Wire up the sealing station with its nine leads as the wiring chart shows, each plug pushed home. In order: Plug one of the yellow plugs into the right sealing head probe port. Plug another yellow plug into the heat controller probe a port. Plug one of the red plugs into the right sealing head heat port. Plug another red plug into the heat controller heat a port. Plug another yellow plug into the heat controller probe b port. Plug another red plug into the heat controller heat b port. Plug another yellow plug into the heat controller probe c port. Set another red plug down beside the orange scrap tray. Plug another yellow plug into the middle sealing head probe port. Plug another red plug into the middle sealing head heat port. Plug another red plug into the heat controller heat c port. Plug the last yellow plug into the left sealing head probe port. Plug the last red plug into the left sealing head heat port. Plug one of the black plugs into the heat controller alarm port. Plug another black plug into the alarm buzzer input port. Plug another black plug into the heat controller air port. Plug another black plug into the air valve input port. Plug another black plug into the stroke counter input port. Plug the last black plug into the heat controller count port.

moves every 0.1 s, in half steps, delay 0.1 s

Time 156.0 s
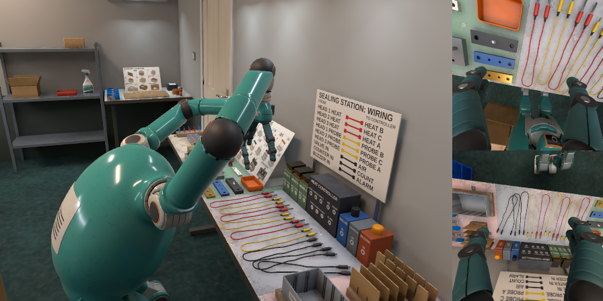C520 R524589496500600501454499589126t500425646i512574647m488574647e496561435 L513637594500600500547500412126t500575645i512426647m488426647e453591637

hold
R500494500e492490501 L500494500
R498482498e473470501 L500480500e504502501
R496466497500500498500e461448503 L498464500500500498500e506496499
R496452499e454434506 L498452500e505482497
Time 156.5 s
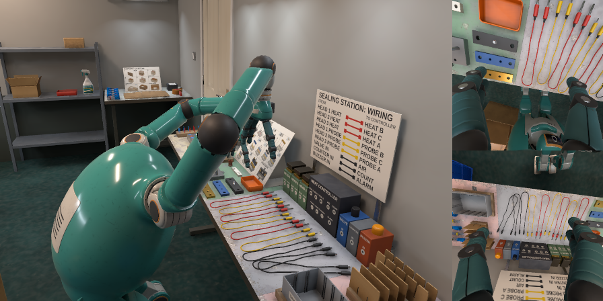C520 R524586495500600501454499589126t500425646i512574647m488574647e494558435 L513634594500600500547500412126t500575645i512426647m488426647e453591637

R496442499502500498500e464434508 L498440500502500498500e501468492
R498444498e481444503 L498444500e500464490
R498450498500500498500e492450501 L500448498e495460491
R498454500e492450499 L500454500e493458491
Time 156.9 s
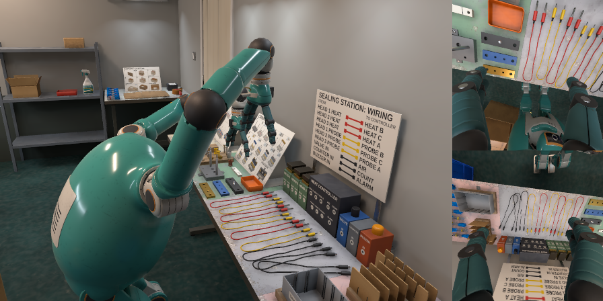C520 R523574495501600502454499589126t500425646i512574647m488574647e486545436 L512622594501600501547500412126t500575645i512426647m488426647e454585635

R498458500e490450500 L500456500500500498500e492458488
R498458500e492450501 L500456500e488458488
R500460500e494452501 L500458498e489458484
R502462502e498456502 L500464500e489460482
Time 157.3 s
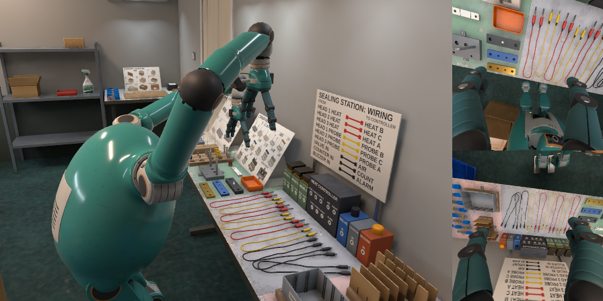C520 R523564495502600501454500589126t500425646i512574647m488574647e485534436 L512612593502600501547500412126t500575645i512426647m488426647e452576633

R506472503500500502500e504462503 L502476500500500502500e487468480
R509490506499500504500e507470505 L504494503497500504500e489480480
R511504506 L504508503497500504500e496498489
R508508503500500502500 L502512502
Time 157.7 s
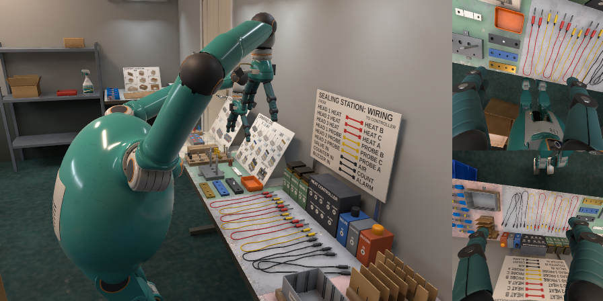C520 R524559495500600501454499589126t500425646i512574647m488574647e485526437 L513607594501600500547500412126t500575645i512426647m488426647e449569628

R502504500 L500506500
hold
hold
hold
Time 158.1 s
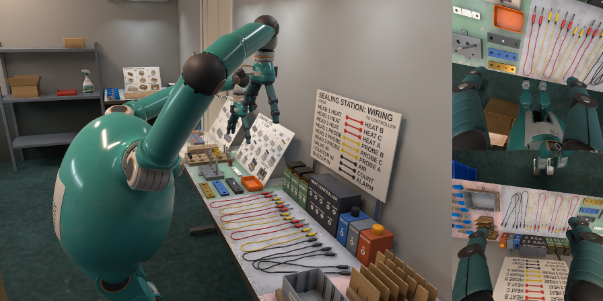C520 R525560496500600501454499589126t500425646i512574647m488574647e486526438 L513609594500600500547500412126t500575645i512426647m488426647e449570628

hold
hold
hold
hold
hold
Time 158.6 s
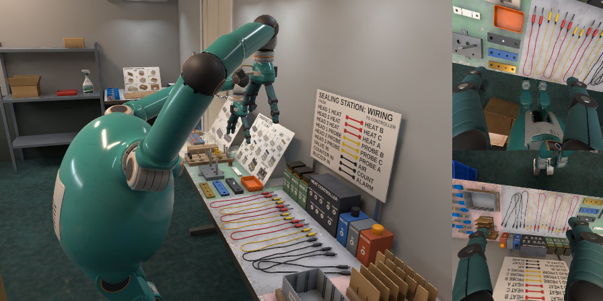C520 R524560496500600501454499589126t500425646i512574647m488574647e486526437 L513609594500600500547500412126t500575645i512426647m488426647e449570628

hold
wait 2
Rt500506500i500494500m500494500 L495498503
Rt500512500i500488500m500488500 L487496506e486486508
Rt500511500i500489500m500489500 L476496510e475478516
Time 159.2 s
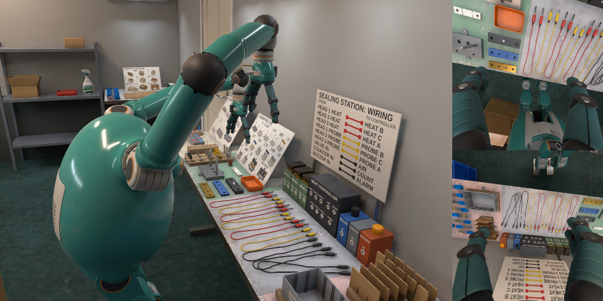C520 R524560496500600501454499589123t500429646i512570647m488570647e486526437 L512609594500600500547500412126t500575645i512426647m488426647e449570628

Rt500509499i500490499m500490499 L467494515e466484522
Rt500507500i500489500m500489500 L456496521
Rt500506500i500489500m500489500 L447490525
Rt500506500i500488500m500488500 L436494530
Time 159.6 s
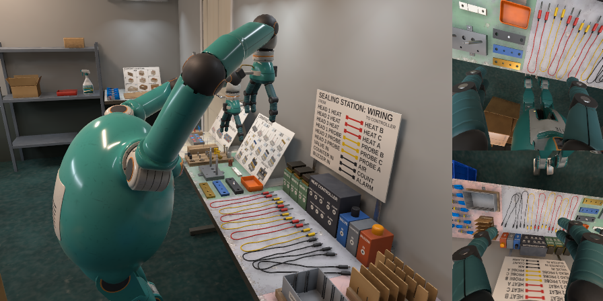C520 R524560496500600501454499589096t500441646i512555647m488555647e486526437 L504608598500600500547500412126t500575645i512426647m488426647e442567633

Rt500507500i500489497m500489497 L432492531
Rt500507500i500489492m500489492 L427490534
Rt500508500i500487486m500487486 L423490535
Rt500509497i500488487m500488487 L418490539
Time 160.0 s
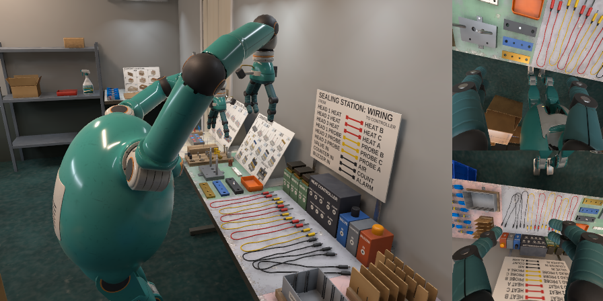C520 R524560496500600501454499589073t500449646i512539641m488539641e486526437 L489606605501600500547500412126t500575645i512426647m488426647e429566641

Rt500509493i500489492m500489492 L416490540
Rt500509490i500490497m500490497 L416490538
Rt500512487i500489499m500489499 L416490538
Rt500511490i500494499m500494499 L418490539
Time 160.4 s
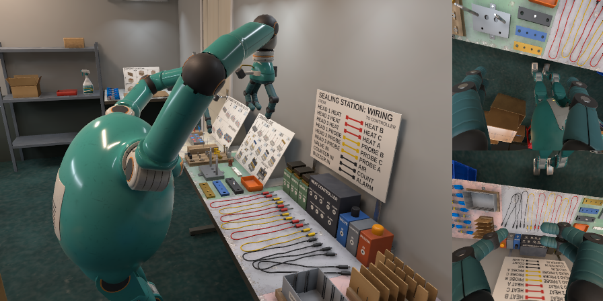C520 R524560496500600501454499589046t500462637i512525631m488525631e486526437 L471604613501600500547500412126t500575645i512426647m488426647e410565646

Rt500508494i500495500m500495500 L421490537
Rt500506498 L425490534
Rt500505500 L429492532
Rt500507500 L438492530
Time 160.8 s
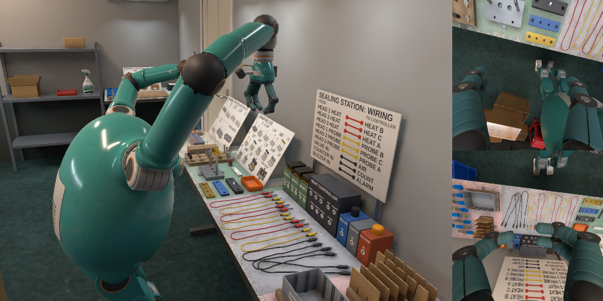C520 R524560496500600501454499589029t500473629i512519631m488519631e486526437 L454602621501600500547500412126t500575645i512426647m488426647e389564646

Rt500504499i500499499m500499499 L443492527
Rt500507498i500495498m500495498 L452494522
Rt500501500i500499500m500499500 L462496518
Rt500504499i500497499m500497499 L474496512
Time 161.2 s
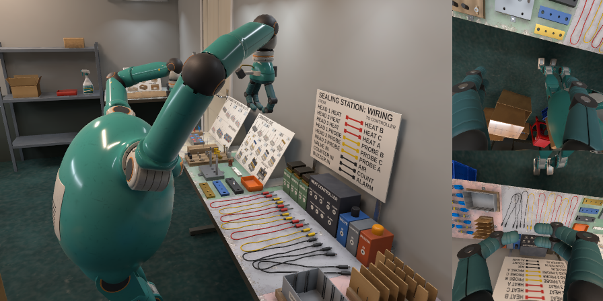C520 R524560496500600501454499589019t500480628i512516630m488516630e486526437 L443600626500600500547500412126t500575645i512426647m488426647e374562643

Rt500500501i500503501m500503501 L483498507
hold
L498500502
hold
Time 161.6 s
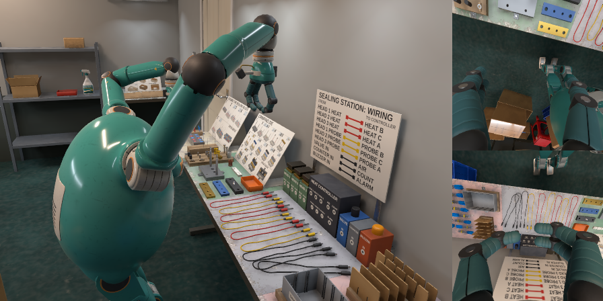C520 R524560496500600501454499589021t500481629i512518630m488518630e486526437 L439600627500600500547500412126t500575645i512426647m488426647e368562641

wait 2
R500500502502498500500
R499500506506496501500
R498502510512494502500e498502489
R498502512518490503500e494502485
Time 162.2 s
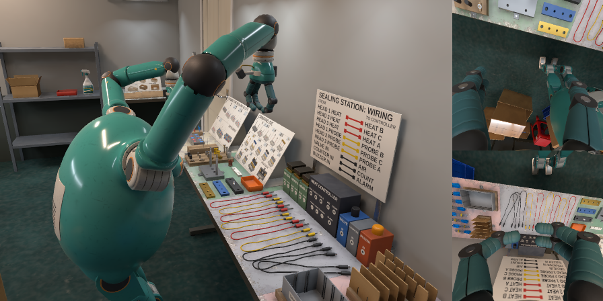C520 R524560497499600504452496588021t500481629i512519631m488519631e486526437 L439600627500600500547500412126t500575645i512426647m488426647e369562641

R495500515522488502500e493504481
R495498519526488502500e494506477
R496494526532486501500e493508470
R495490528538484501500e492510466
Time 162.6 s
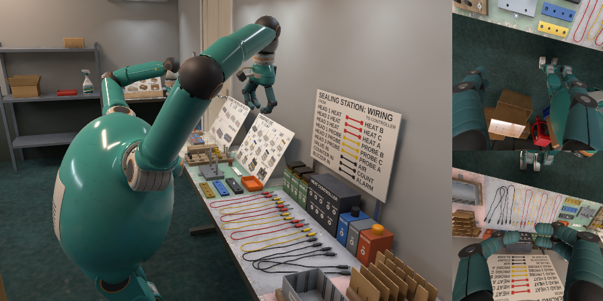C520 R523560501497598521445481581021t500480629i512519631m488519631e485527433 L439600627500600500547500412126t500575645i512426647m488426647e369562641

R497488532542484501500e492514464
R498482534549484500500e492516462
R500472536553484497500e493520458
R500464535558488496500e493524456
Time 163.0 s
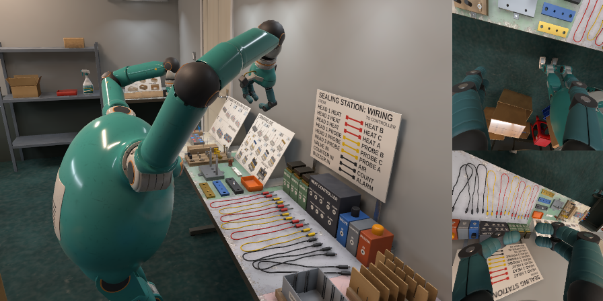C520 R522557509492586551436457563021t500480629i512519631m488519631e483529426 L439600627500600500547500412126t500575645i512426647m488426647e369562641

R506454534562492494500e496528455
R513446529564496493500e498532453
R520440524566500493500e500534453
R530438515566506493500e504538456
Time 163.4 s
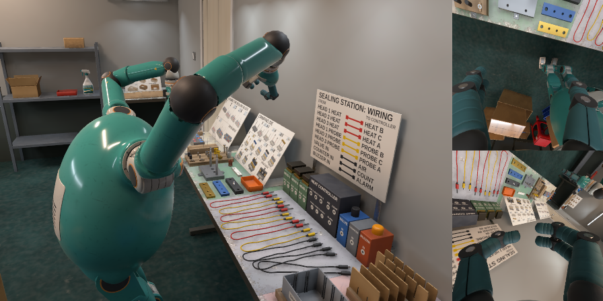C520 R524546517492555583430437535021t500480629i512519631m488519631e482535417 L439600627500600500547500412126t500575645i512426647m488426647e368562641

R541438507566512495500e505542458
R553442497563520497500e511546461
R563452487559528500500e513550462
R572464480554534503500e516552466
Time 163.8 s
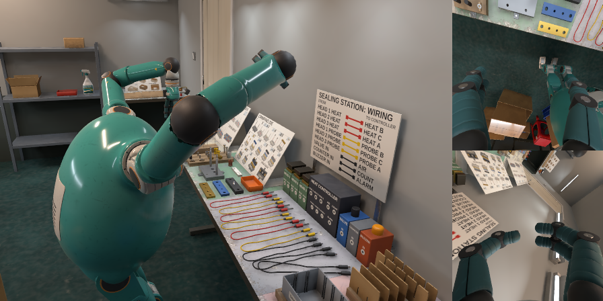C520 R534532519503511599431429510021t500480629i512519631m488519631e483543408 L439600627500600500547500412126t500575645i512426647m488426647e369562641

R581490475543538507500e522552475
R589514477534542514500e526554478
R587538480523542520500e531554485
R582570486512542526500
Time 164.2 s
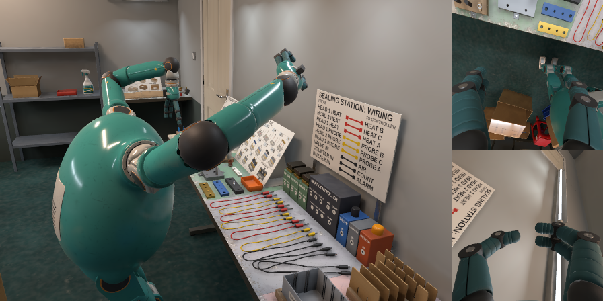C520 R551530514531483594439421506021t500480629i512519631m488519631e487554402 L439600627500600500547500412126t500575645i512426647m488426647e369562641

R568598495499538530500
R549620508486532534500
R529642517473526538500
R501652527463516538500
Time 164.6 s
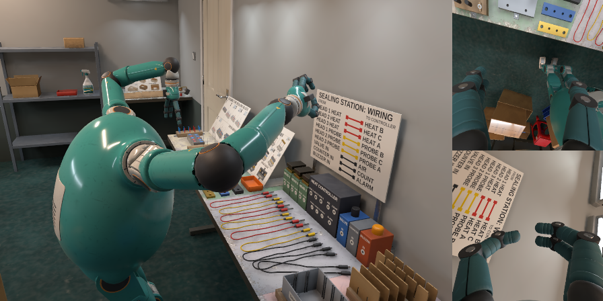C520 R565553515556497583462410522021t500480629i512519631m488519631e495565401 L439600627500600500547500412126t500575645i512426647m488426647e369562641

R482656523455508537500
R466648521449500534500e537524523
R455632515448496532500e536518527
R446618507448492530500e536516528
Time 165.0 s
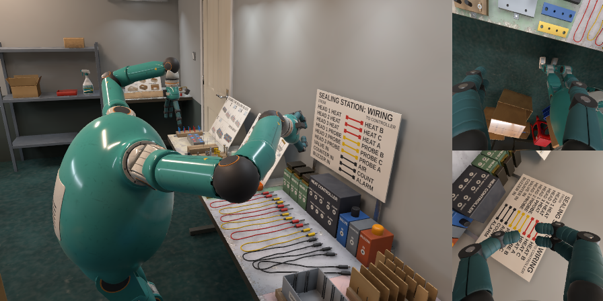C520 R560586520555538574485417553021t500480629i512519631m488519631e503572405 L439600627500600500547500412126t500575645i512426647m488426647e369562641

R440604498447486527500e535514532
R437592491447482525500e533512530
R435580487449478524500e531510530
R434562481452476520500e529506533
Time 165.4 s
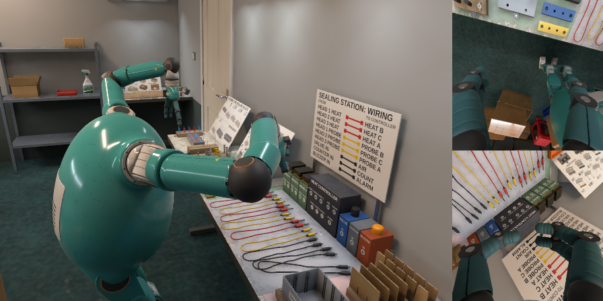C520 R546609519537573557491441580021t500480629i512519631m488519631e510575411 L439600627500600500547500412126t500575645i512426647m488426647e369562641

R433552474452474520500e525500529
R434546470454472518500e525500533
R440532469458472517500e523500532
R447524468463472516500e519498530
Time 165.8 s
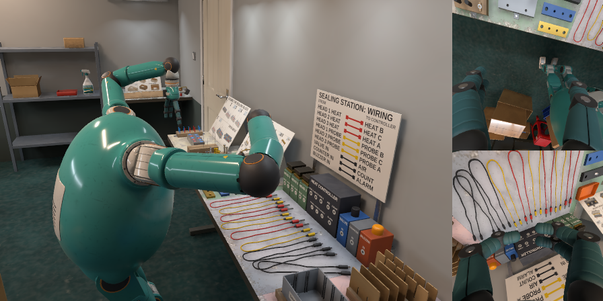C520 R532620513518592534479470593021t500480629i512519631m488519631e516576417 L439600627500600500547500412126t500575645i512426647m488426647e369562641

R452518469465474514500e518498525
R456512470470476511500e514496523
R464508473474478510500e512496522
R472506477478482508500
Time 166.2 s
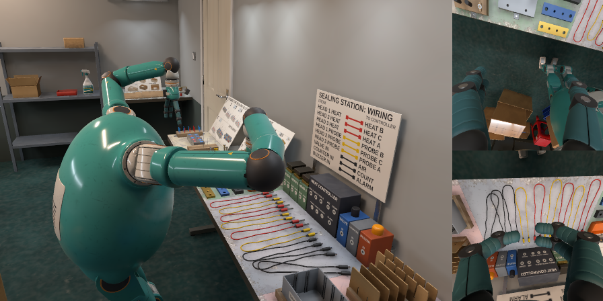C520 R522624506505599513463490592021t500480629i512519631m488519631e519575423 L439600627500600500547500412126t500575645i512426647m488426647e369562641

R481502480483486507500
R486500485487490506500
R491500492491492503500
R494500497496496501500
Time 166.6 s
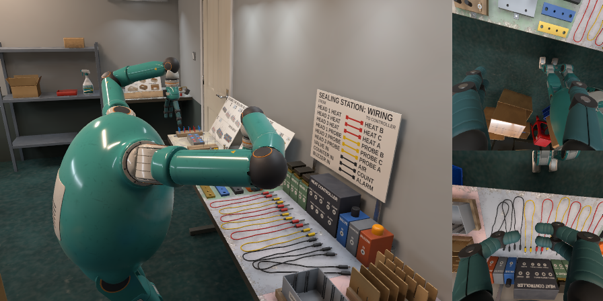C520 R518624502500600501454499589021t500480629i512519631m488519631e521575425 L439600627500600500547500412126t500575645i512426647m488426647e369562641

hold
hold
hold
B502501499
B507506496
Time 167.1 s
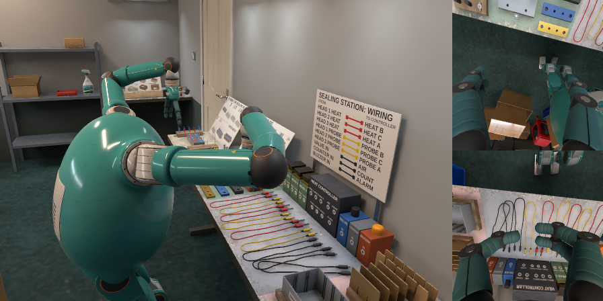C520 R517624501500600500453500588021t500480629i512519631m488519631e521575426 L439600627500600500547500412126t500575645i512426647m488426647e369562641

R502500500 B514513492
B521519488
B528524484
B533528481
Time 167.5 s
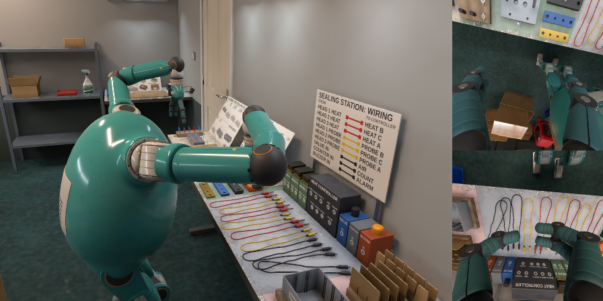C520 R520624507500600500456500590021t500480629i512519631m488519631e522575430 L445600635500600500544500410126t500575645i512426647m488426647e374562648

B537532478
B540534477
B540534477
B539533478
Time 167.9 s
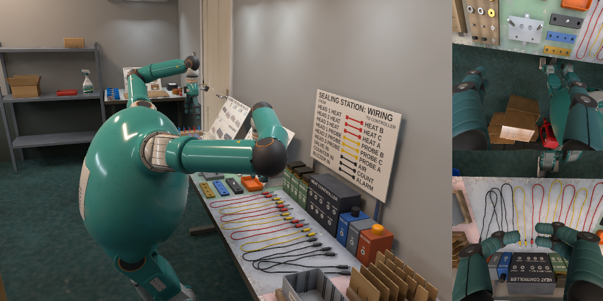C520 R528624520500600500462500592021t500480629i512519631m488519631e524575443 L462600653500600500538500408126t500575645i512426647m488426647e390562669

B536531479
B532528481
R498500498 B527523484
B521518488
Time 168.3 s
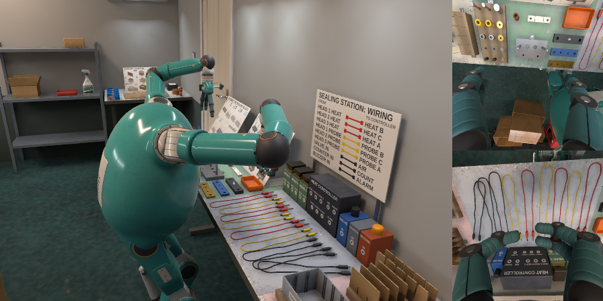C520 R536624531500600500467500594021t500480629i512519631m488519631e527575455 L478600668500600500533500406126t500575645i512426647m488426647e408562690

B514512492
B506506496
hold
hold
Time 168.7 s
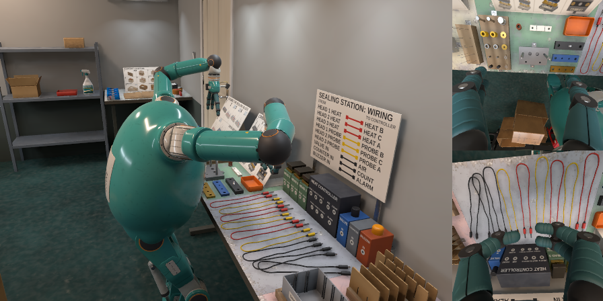C520 R539624535500600500469500595021t500480629i512519631m488519631e529575460 L484600673500600500531500405126t500575645i512426647m488426647e416562698

hold
hold
hold
hold
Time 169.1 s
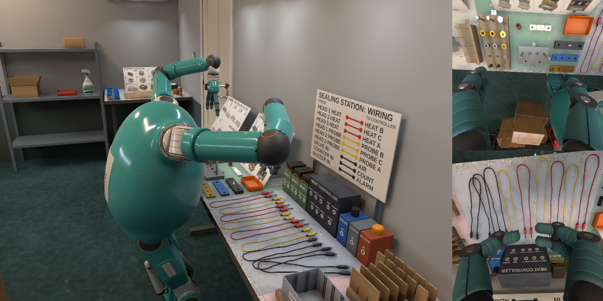C520 R538624535500600500469500595021t500480629i512519631m488519631e529575460 L483600673500600500531500405126t500575645i512426647m488426647e416562698

hold
hold
hold
E498505
E493527
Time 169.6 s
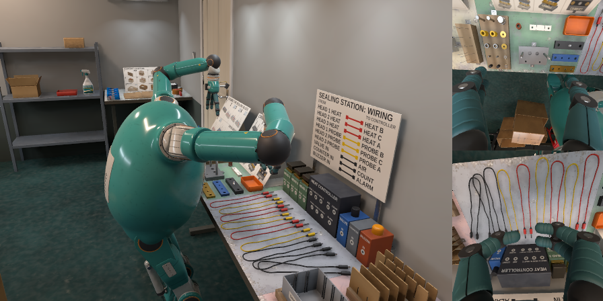C520 R538624535500600500469500595021t500480629i512519631m488519631e529575460 L483600673500600500531500405126t500575645i512426647m488426647e416562698

E484559
E475590
E469609
E469609
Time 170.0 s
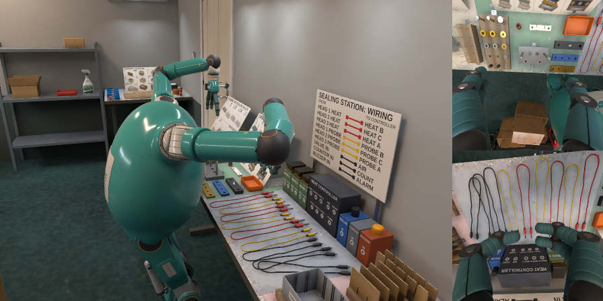C520 R538624535500600500469500595021t500480629i512519631m488519631e529575460 L483600673500600500531500405126t500575645i512426647m488426647e416562698

E475589
E485556
hold
hold
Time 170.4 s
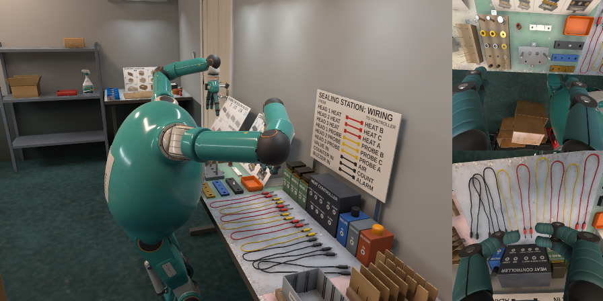C520 R538624535500600500469500595021t500480629i512519631m488519631e529575460 L483600673500600500531500405126t500575645i512426647m488426647e416562698

hold
hold
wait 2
R503506506t500495500i500505500m500505500
R508516513t500487501i500513500m500513500
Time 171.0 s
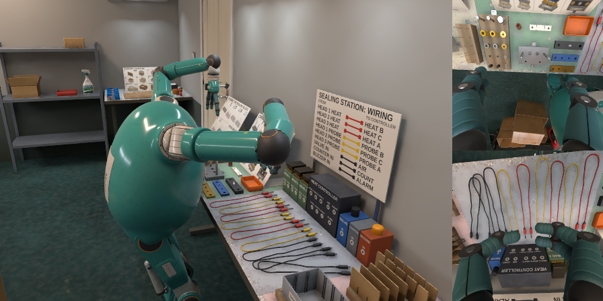C520 R538624535500600500469500595022t500480629i512519631m488519631e529575460 L483600673500600500531500405126t500575645i512426647m488426647e416562698

R519532525502500502500t500484507i500520511m500520511
R527544536t500483513i500515513m500515513
R535558547504500499500t500488512i500509510m500509510
R538566554506498499500i500506505m500506505
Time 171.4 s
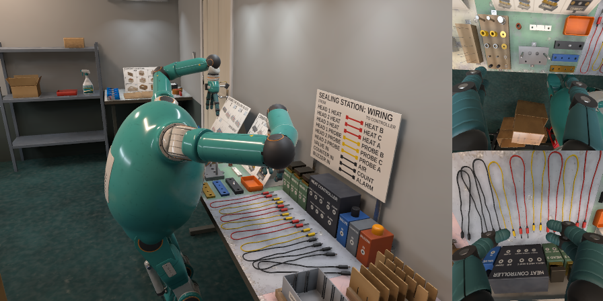C520 R543632541499600501469499595060t500461639i512539642m488539642e533579464 L483600673500600500531500405126t500575645i512426647m488426647e416562698

R541570558506498501500
R541572558
R541572560506500499500
R541572560506498499500t500499500
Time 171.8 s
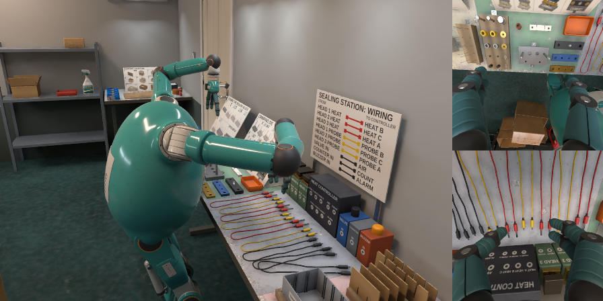C520 R551647554498600504468495595069t500457644i512543645m488543645e540590475 L483600673500600500531500405126t500575645i512426647m488426647e416562698

R543570557506498501500
R541568556506500501500e515538550
R536562550506500499500e511532547
R530550541
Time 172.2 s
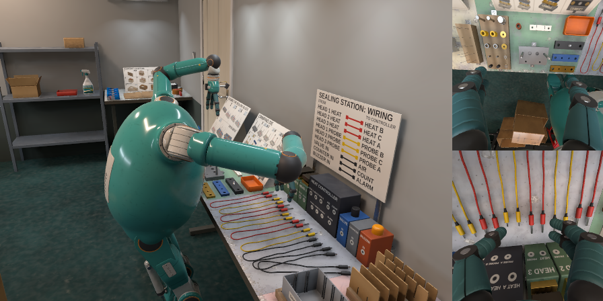C520 R559662567497600508468491594070t500456644i512543645m488543645e544599486 L483600673500600500531500405126t500575645i512426647m488426647e416562698

R521534529
R513522516502500500500
R505510507
hold
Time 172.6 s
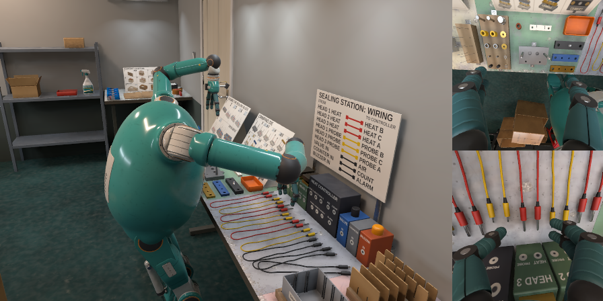C520 R563668572497599510468490594070t500456644i512543645m488543645e545604493 L483600673500600500531500405126t500575645i512426647m488426647e416562698

hold
hold
R500508502
R501520506
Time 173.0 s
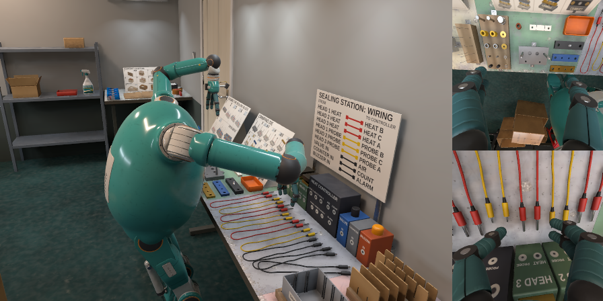C520 R563669572497599510467490594070t500456644i512543645m488543645e545604493 L483600673500600500531500405126t500575645i512426647m488426647e416562698

R501536506
R501546504
R500540502
R500526500
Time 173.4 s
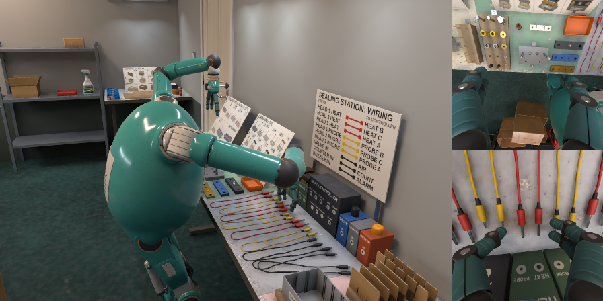C520 R563677574497599510468489594070t500456644i512543645m488543645e544608495 L483600673500600500531500405126t500575645i512426647m488426647e416562698

R500514498
hold
R500502500502500500500
hold
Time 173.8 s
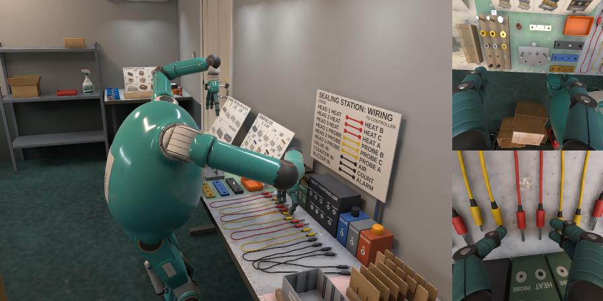C520 R563679574497599510467490594070t500456644i512543645m488543645e544610495 L483600673500600500531500405126t500575645i512426647m488426647e416562698

Rt500499500
hold
R498502498
R491500497
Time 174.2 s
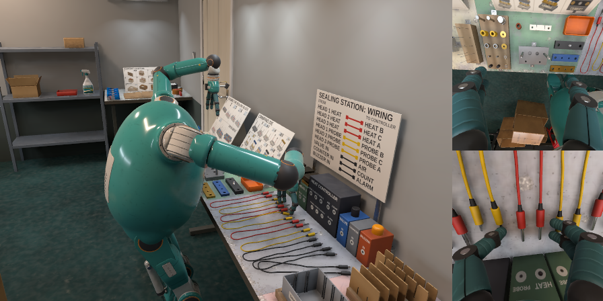C520 R563679574498599511467489594070t500456644i512543645m488543645e544610495 L483600673500600500531500405126t500575645i512426647m488426647e416562698

R485500497
R481500493
R476500492
R474500492
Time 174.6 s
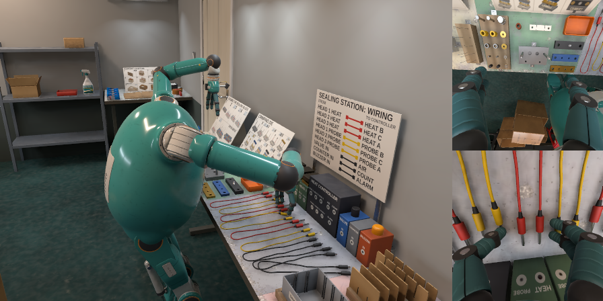C520 R560679573498599511467489594070t500456644i512543645m488543645e544610493 L483600673500600500531500405126t500575645i512426647m488426647e416562698

R477500494
R481500495
R485502497
hold
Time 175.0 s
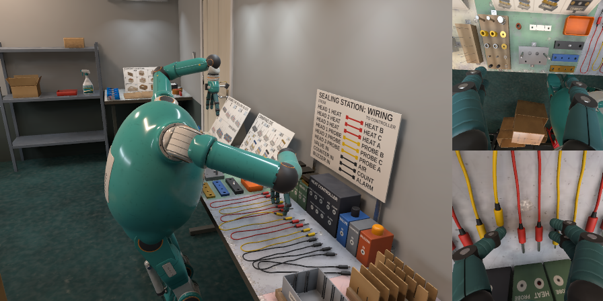C520 R556679571498599511467489594070t500456644i512543645m488543645e543610491 L483600673500600500531500405126t500575645i512426647m488426647e416562698

Rt500500501
hold
hold
hold
R500498500i500491489m500491489
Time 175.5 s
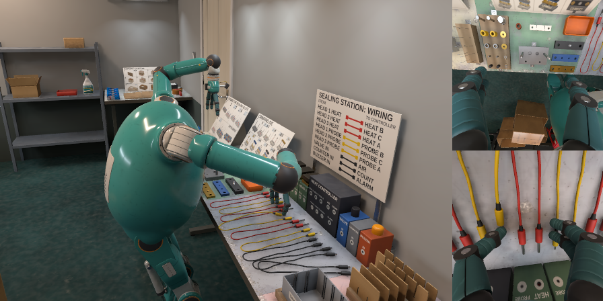C520 R555678571498599511467489594070t500456645i512543645m488543645e543610490 L483600673500600500531500405126t500575645i512426647m488426647e416562698

R500492500i500488486m500488486
R500480500500500500500i500489488m500489488
R500470500i500490494m500490494
R497464492497504496500i500490498m500490498
